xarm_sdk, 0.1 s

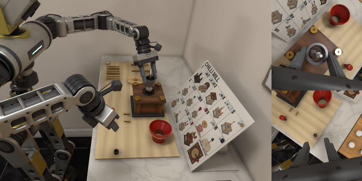R 433 -220 224, 27 38 -88, 82 -58 0, 38. L 550 139 185, 30 -36 -88, -77 -64 0, 51. Camera 531 -693 706, -4 81 -58, 99 9 6
right.set_servo_cartesian([432.7, -220.2, 223.6, -179.7, -28.0, 54.6])
right.set_gripper_position(290)
left.set_servo_cartesian([550.3, 139.1, 184.9, 179.8, -28.1, -50.1])
left.set_gripper_position(396)

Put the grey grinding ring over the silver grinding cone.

right.set_servo_cartesian([432.5, -220.2, 223.7, -179.8, -28.0, 54.6])
left.set_servo_cartesian([550.4, 138.9, 179.7, 179.8, -28.2, -50.1])
left.set_gripper_position(317)
